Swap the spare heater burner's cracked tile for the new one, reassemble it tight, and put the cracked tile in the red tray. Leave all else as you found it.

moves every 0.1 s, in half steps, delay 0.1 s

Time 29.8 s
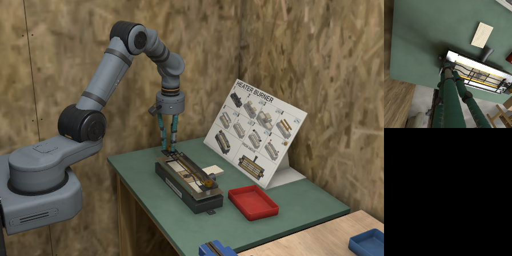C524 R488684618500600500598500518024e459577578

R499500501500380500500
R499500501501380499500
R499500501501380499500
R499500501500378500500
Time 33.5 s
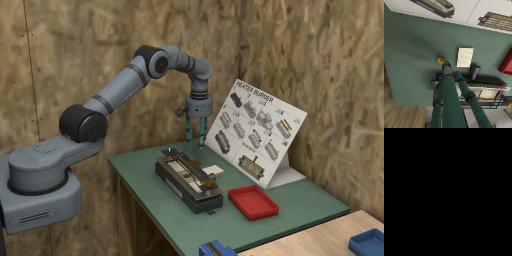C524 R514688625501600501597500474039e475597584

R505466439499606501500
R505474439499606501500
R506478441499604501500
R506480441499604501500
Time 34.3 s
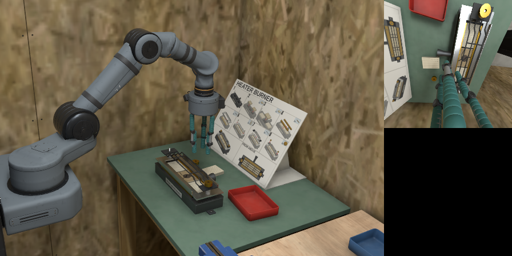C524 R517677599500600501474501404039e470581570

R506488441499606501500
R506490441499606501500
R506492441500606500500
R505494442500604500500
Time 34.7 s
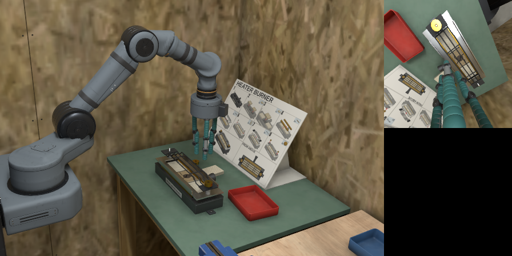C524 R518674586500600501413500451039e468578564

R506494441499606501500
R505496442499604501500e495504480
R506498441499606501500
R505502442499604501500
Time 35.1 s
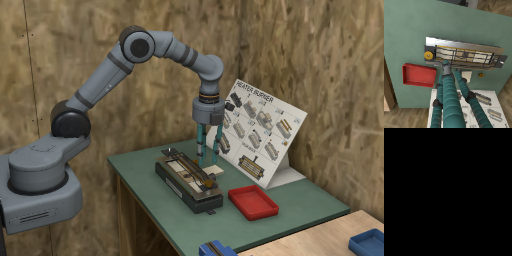C524 R520673574500600501404500528039e467577558

R508504442500602500500
R508510445500596500500
R505514453499584501500
R503522469499560501500
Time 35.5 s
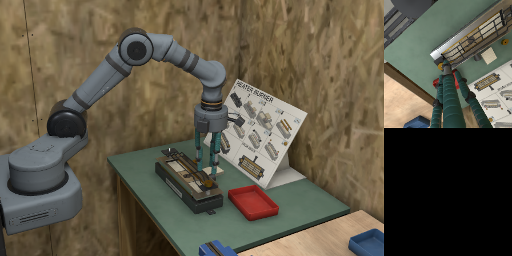C524 R521675562500600501447499585039e467578553

R503524483499534499500
R500518494
hold
R500500500500500500500
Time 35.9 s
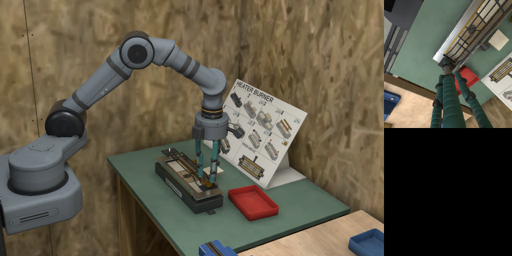C524 R522679558500600500468500595039e468579551

hold
hold
hold
R500508500
R499518499
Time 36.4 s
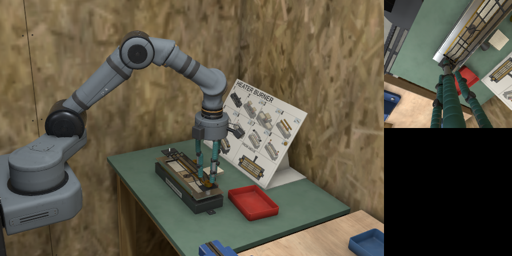C524 R522679558500600500468500595039e468579551

R499526499
R501526499499500501477
R501520499
R501510499
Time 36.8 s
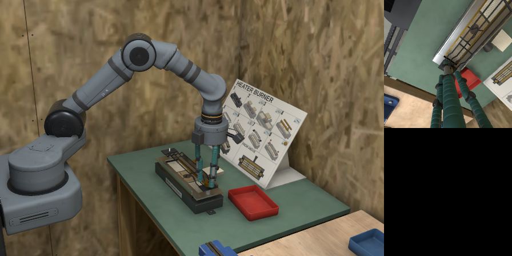C524 R521683558499600500468500595038e470581551

hold
hold
hold
hold
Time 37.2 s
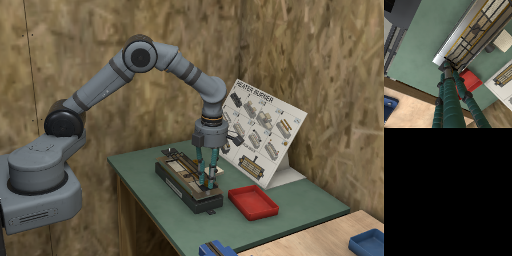C524 R521685558499600500468500595025e470582551

hold
hold
hold
R503500500500450497500
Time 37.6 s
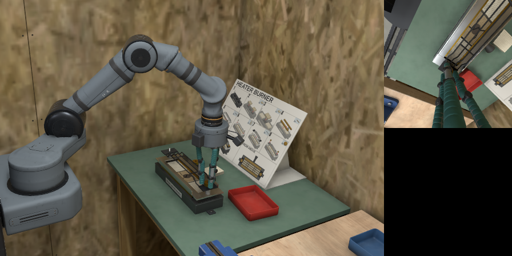C524 R521685558499600500468500595024e470582551

R501500501500402497500
R501500501500384500500
R501498501500382500500
R500498503500382500500
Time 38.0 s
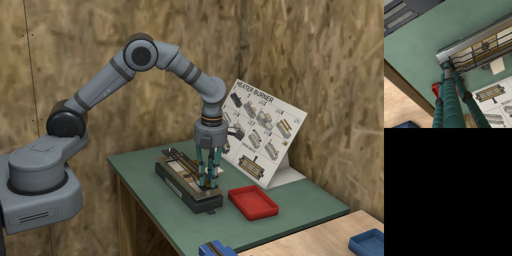C524 R521685558500600500422500562024e471581551

R500498503500382500500
R500498503500382500500
R500498503500380500500
R500498503500382500500e500496500
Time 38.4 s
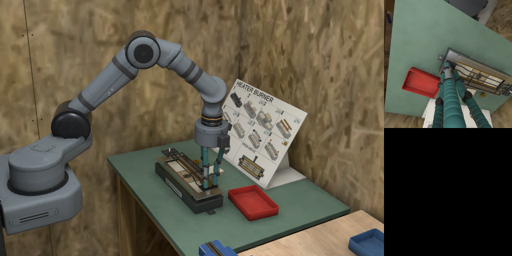C524 R521685558500600500402500479024e472579550

R500498503500382500500
R500498503500382500500
R500498503500382500500
R500498503500382500500
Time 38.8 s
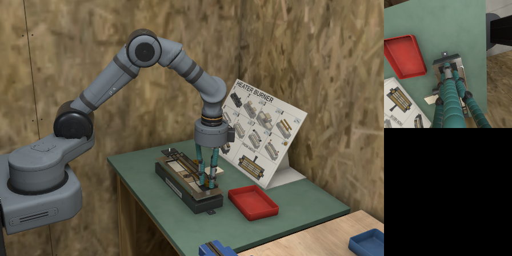C524 R521685558500600500454500411024e473577550

R499498501500380500500
R499498501500382500500
R499498501500382500500
R499500501500382500500
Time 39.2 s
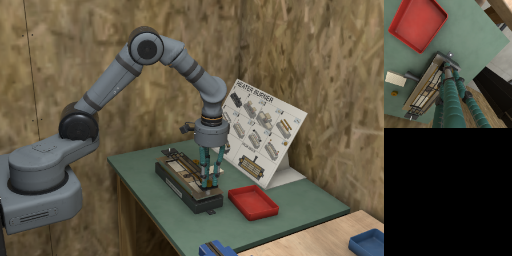C524 R521684558500600500539500408024e474575549

R499500501500382500500
R499500501500382500500
R500500500500382500500
R500500500499384499500
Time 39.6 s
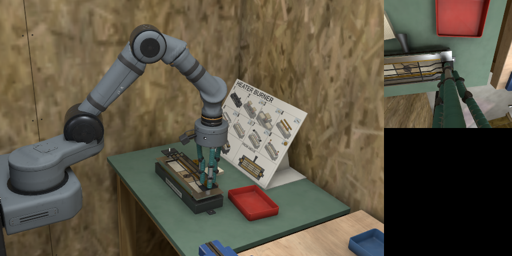C524 R521684558500600500596500472024e476574547

R501500501499382499500e500498497
R501500501500382500500
R501500501500382500500
R501500501499382499500
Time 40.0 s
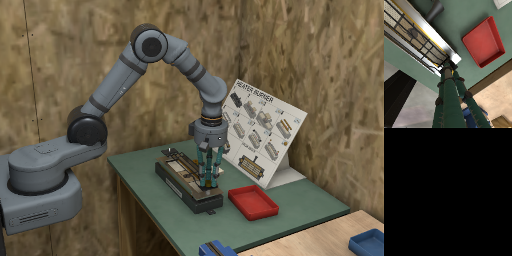C524 R521684558500600500583500556024e477573546

R501500501499388499510
R501500501500428500500
R501500501500478500500
R501500499500542500500
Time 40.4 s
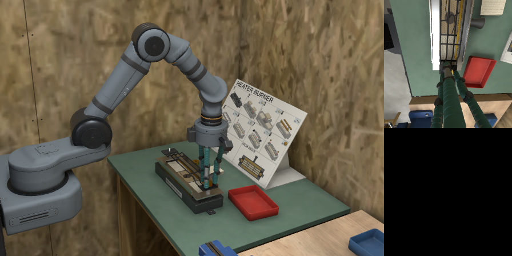C524 R521684558500600500523500597033e478572544

R500498500500594500500
R500498500500616500500
R500500500500620500500
R499502499500622500500
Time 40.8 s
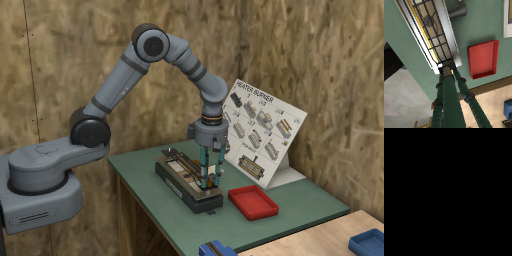C524 R521684558500600500570500572035e477573545

R499500499500620500500e489508514
R500500500500620500500
R499500501500620500500
R500500500500620500500
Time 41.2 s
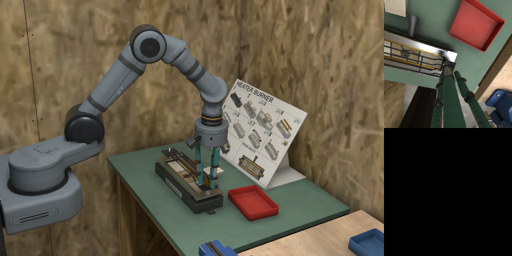C524 R521684558500600500599500489035e475574547

R501500499500620500500
R500500500500620500500
R500500500500618500500
R500500500500620500500
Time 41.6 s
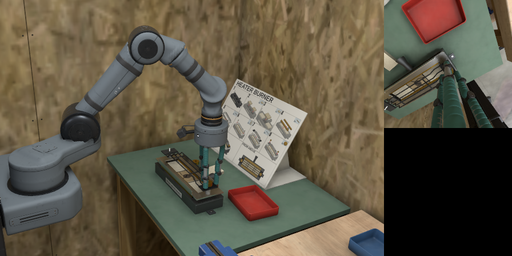C524 R521684558500600500554500416035e474575549

R500500500500620500500
R500500500500620500500
R500500500500620500500
R500500500500620500500
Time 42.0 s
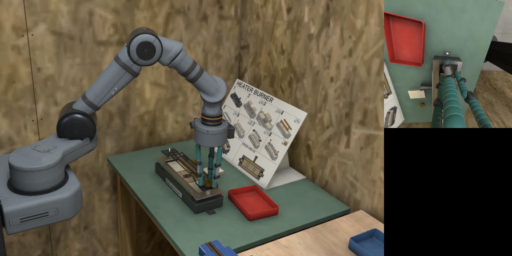C524 R521684558500600500467500406035e473577550

R500500500500620500500
R500498500500620500500
R500498500500620500500
R500500500499620499500e490510507
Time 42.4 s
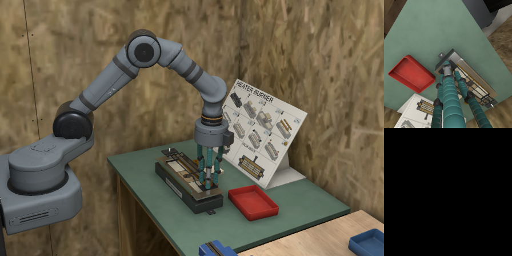C524 R521684558499600500406499467035e472578550

R500502500499612499481
R499500501500574500500
R500500500500532500500
hold
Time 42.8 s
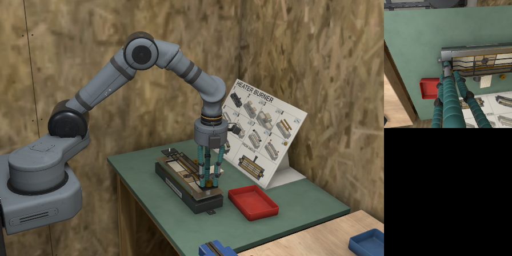C524 R521684558500600500409500540028e471580551

R501500501
hold
hold
hold
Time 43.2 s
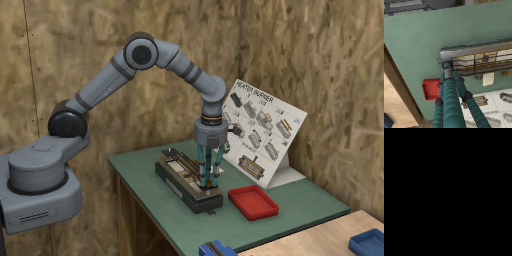C524 R521684558500600500410500544025e471580551

hold
R501500501500450500500
R501500501500400500500
R501502501500382500500
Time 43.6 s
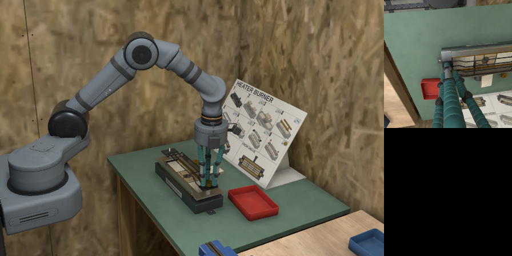C524 R521684558500600500405500530025e471580551

R501502501500382500500
R500502503500382500500
R500502503500378500500e501496499
R500502503500378500500
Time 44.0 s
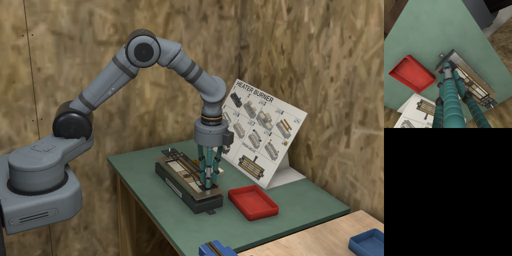C524 R521684558500600500416500446024e472578550

R500502503500380500500
R500502503500378500500
R500502503500378500500
R500502503500380500500
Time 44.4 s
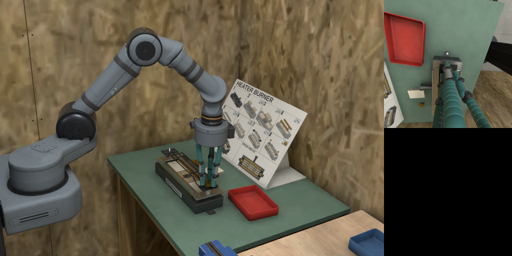C524 R521684558500600500490500400024e473576549

R500502503500380500500
R500502503499380499500
R500502503499380499500
R499502501500380500500
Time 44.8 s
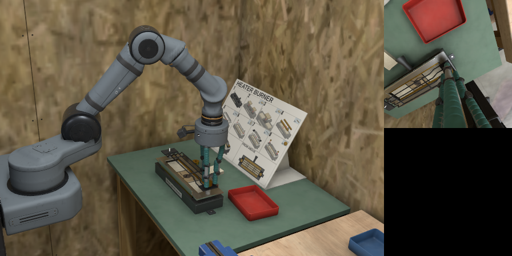C524 R521684558500600500572500431024e475575548

R499502501500380500500
R499502501500380500500e503498497
R499502501499380501500
R499502501499380501500
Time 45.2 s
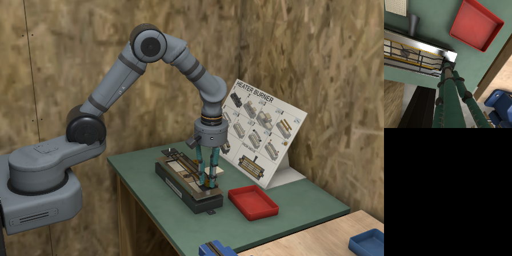C524 R521684558500600500599500513024e476573547

R500502500500380500500
R500502500500378500500
R501502501500388500510
R501502501500426500500
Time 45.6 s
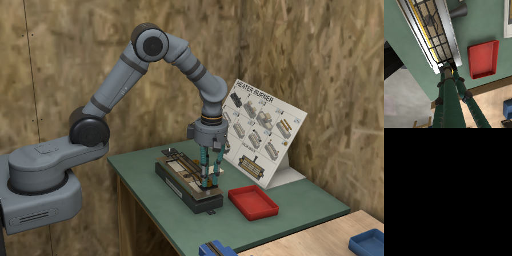C524 R521684558500600500552500586024e477572545

R501502501500476500500
R500500500500542500500
R500500500500594500500
R500500500500618500500
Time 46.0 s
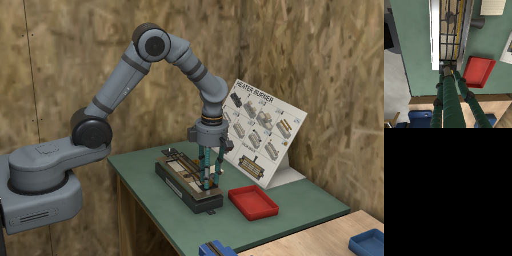C524 R521684558500600500533500594035e478572544

R500500500500622500500
R500500500500622500500
R500500500500620500500e489508514
R499500499500618500500
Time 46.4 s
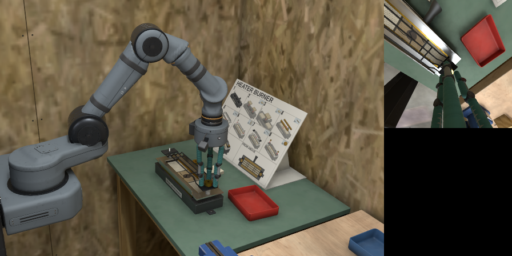C524 R521684558500600500594500533035e477573546

R500500500500620500500
R500500500500620500500
R501500499500622500500
R500500500500620500500
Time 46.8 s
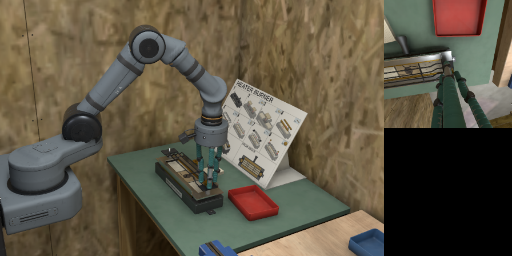C524 R521684558500600500585500448035e475575548

R500500500500620500500
R500500500500622500500
R500500500500620500500
R500500500500620500500
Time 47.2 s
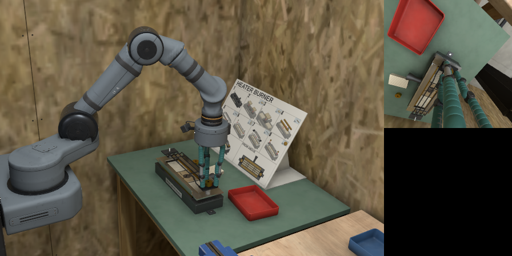C524 R521684558500600500512500401035e474576549

R500500500500620500500
R500500500500620500500
R500500500500620500500
R500498500500622500500e489512506
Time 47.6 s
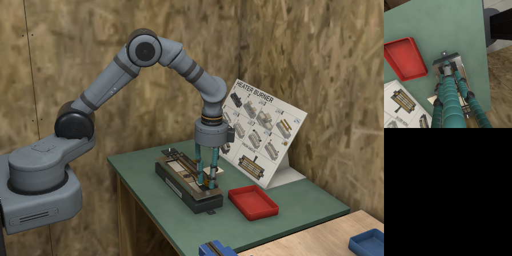C524 R521684558499600500430500429035e473577550

R500498500499620499500
R499500501499618499500
R500500500500612500481
R501500499500574500500
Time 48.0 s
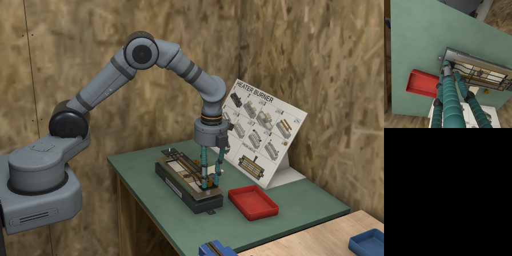C524 R521684558500600500401500511035e471580551

R500502500500532500500
hold
hold
R500500500500500500500
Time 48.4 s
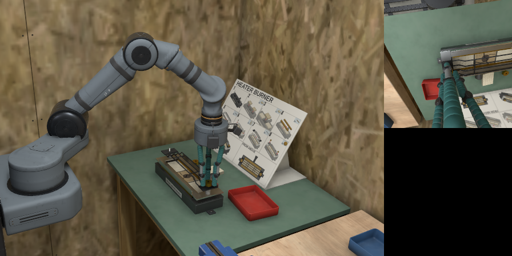C524 R521684558500600500410500544025e470580551

hold
hold
R501500501500450500500
R501500501500400500500
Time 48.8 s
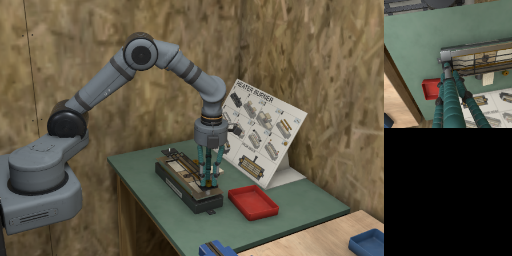C524 R521684558500600500410500544024e470580551

R501500501500380500500
R501500501500380500500
R501500501500380500500
R501500501499380499500
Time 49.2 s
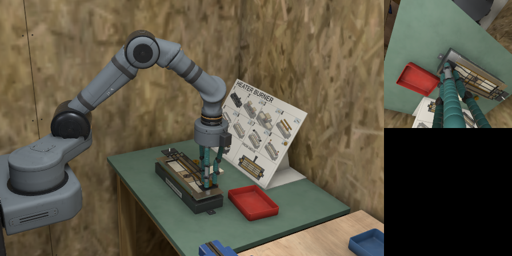C524 R521684558500600500406500465024e472578550

R501500501499380499500
R501500501500378500500
R501502501500380500500
R501502501500380500500e501498499
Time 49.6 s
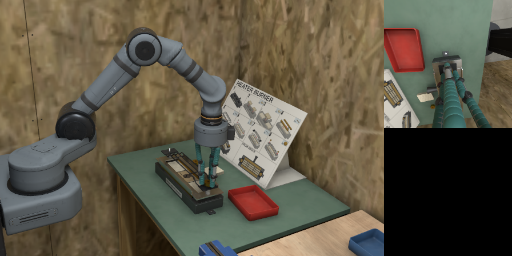C524 R521684558500600500469500405024e473576549

R500502503500380500500
R500502503500380500500
R500502503500382500500
R500502503499380499500
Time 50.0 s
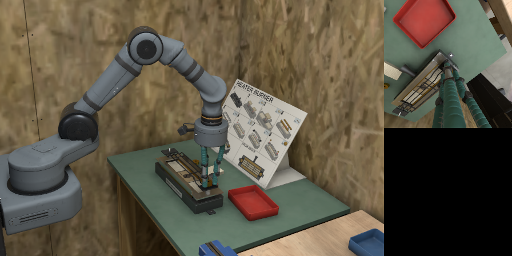C524 R521684558500600500555500416024e474575549

R500502503499380499500
R500502503500378500500
R500502503499380501500
R500502503500380500500
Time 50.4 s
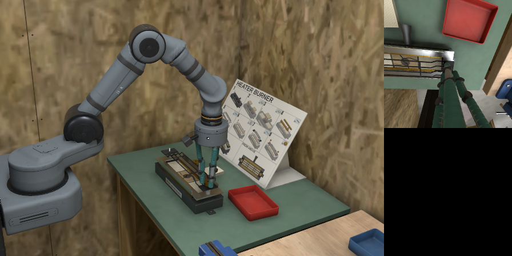C524 R521684558500600500600500491024e475574547

R500502503500378500500
R500502503500378500500
R500502503500382500500
R499502501499388499510
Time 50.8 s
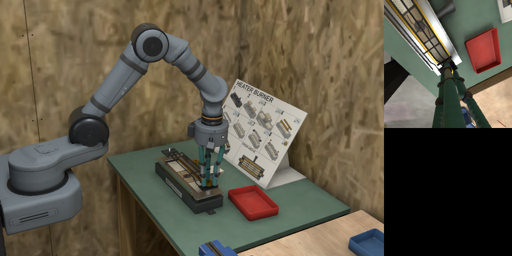C524 R521684558500600500569500572024e477573545

R499502501499426499500
R499502501500476500500
R500500500500542500500e494504508
R501498499500594500500
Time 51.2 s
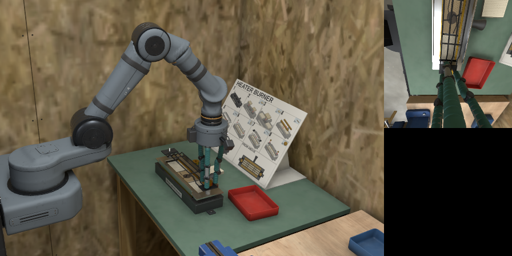C524 R521684559500600500522500598035e478572544

R501498501500618500500
R500500500500620500500
R501502499500622500500
R500500500500620500500
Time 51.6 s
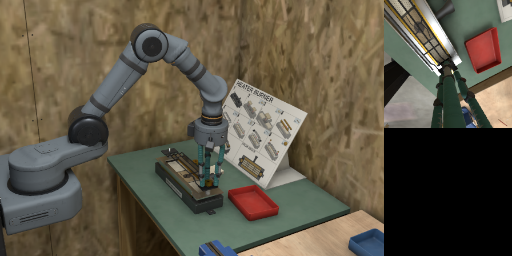C524 R521684558500600500584500554035e476573546

R500500500500620500500
R500500500500620500500
R499500499500620500500
R500500500500622500500
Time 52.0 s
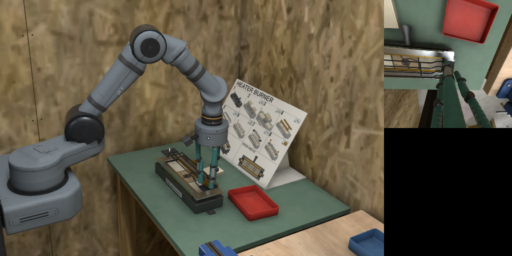C524 R521684558500600500595500468035e475574547

R500500500500622500500
R500500500500618500500e487510510
R500500500500620500500
R499500501499622499500
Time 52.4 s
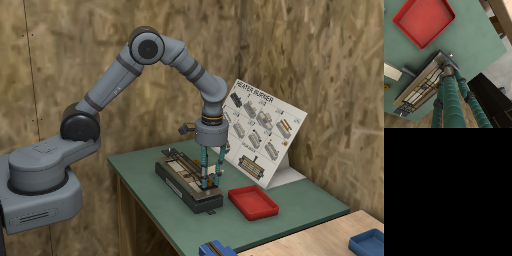C524 R521684558499600500534500406035e474576549

R500500500499620499500
R501500499500620500500
R501500499501618499500
R499500501501618499500
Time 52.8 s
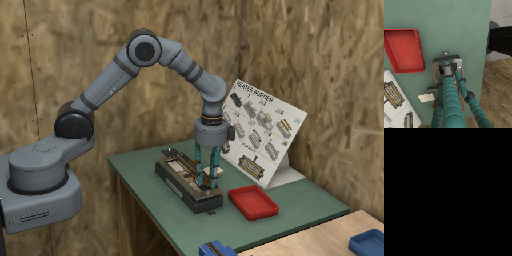C524 R521684558499600500446500416035e473578550

R499498501500620500500
R500498500500620500500
R501500499500620500500
R500500500500620500500
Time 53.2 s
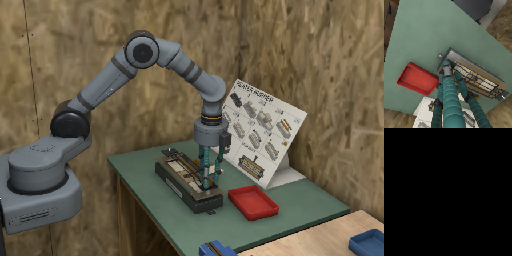C524 R521684558500600500401500488035e471579551

R499500501500620500500
R500500500500614500481
R500500500500576500500
R500500500500532500500
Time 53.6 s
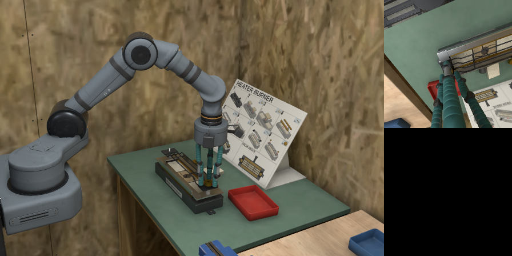C524 R521684558500600500427500569034e470580551

R500500500500508500500
hold
R501500501
hold
